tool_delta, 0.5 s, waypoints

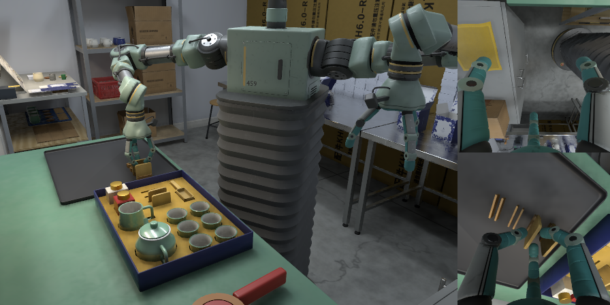R -309 496 1144, 0 100 0, 51 0 -86, 25, tips 0 -21 147, 18 10 146, -18 10 147. L 344 275 703, 0 100 0, -88 0 47, 142, tips 0 82 147, 71 -41 147, -71 -41 147. Base. Camera 1456, 0 38 93, 100 0 0

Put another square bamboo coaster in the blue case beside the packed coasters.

R500500507500500500494t500505500i496498500m505497500 L500500500 B501500500
